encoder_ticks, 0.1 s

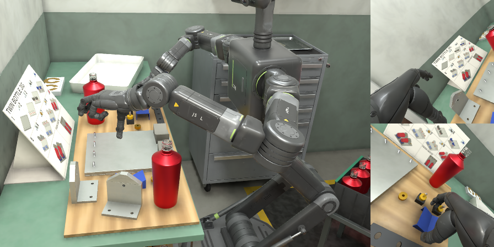R joints 80 76 -89 133 44 -66 70, 410 -281 67, 0 0 -100, 100 -4 0, 73, tips 15 3 125, 24 91 126, 6 91 125, -10 40 66, -21 39 60. L joints 92 68 -70 100 90 -45 2, 573 280 288, 36 -22 -91, -78 46 -42, 96, tips 16 12 123, 24 -105 124, 6 -106 125, -10 -40 66, -21 -39 60. Torso joints 253. Base. Camera 545 1196 762, -19 -87 -46, -98 19 5
2956,2911,1031,3559,2544,1296,2841,73,15,3,125,24,91,126,6,91,125,-10,40,66,-21,39,60,3091,2821,1249,3186,3072,1533,2076,96,16,12,123,24,-105,124,6,-106,125,-10,-40,66,-21,-39,60,253,0,0,2048

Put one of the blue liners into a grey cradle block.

2951,2908,1029,3556,2537,1298,2847,73,15,2,125,23,91,125,6,91,125,-10,40,66,-21,39,60,3091,2821,1249,3186,3072,1533,2075,96,16,12,123,24,-106,125,6,-107,125,-10,-40,66,-21,-39,60,253,0,0,2048
